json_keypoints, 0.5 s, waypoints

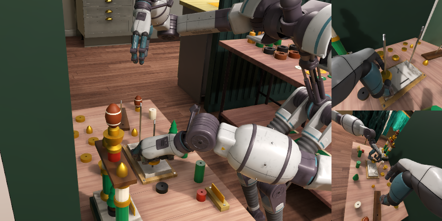R 655 -182 291, 1 0 -100, 58 82 1, 60, tips 22 18 153, 30 99 155, 6 98 154. L 738 146 53, -14 -49 -86, -96 27 0, 23, tips 25 -28 134, 25 -87 135, 9 -56 78. Base. Camera 1096 944 698, -39 -79 -47, -91 41 6
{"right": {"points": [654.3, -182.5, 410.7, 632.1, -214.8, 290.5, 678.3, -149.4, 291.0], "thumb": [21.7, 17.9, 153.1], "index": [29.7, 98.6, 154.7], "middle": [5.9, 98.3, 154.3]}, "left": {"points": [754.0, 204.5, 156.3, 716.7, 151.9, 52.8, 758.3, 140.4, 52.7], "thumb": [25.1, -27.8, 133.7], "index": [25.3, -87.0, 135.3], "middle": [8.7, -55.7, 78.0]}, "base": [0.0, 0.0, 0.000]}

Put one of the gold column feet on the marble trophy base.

{"right": {"points": [654.3, -182.6, 410.7, 631.9, -215.0, 290.4, 678.3, -149.4, 290.9], "thumb": [21.8, 17.9, 153.1], "index": [29.8, 99.2, 154.9], "middle": [5.9, 98.7, 154.3]}, "left": {"points": [753.7, 204.3, 130.6, 724.2, 149.8, 26.9, 751.0, 142.4, 26.9], "thumb": [24.3, -32.7, 131.7], "index": [25.4, -81.0, 133.2], "middle": [8.7, -55.7, 79.0]}, "base": [0.1, 0.0, 0.000]}
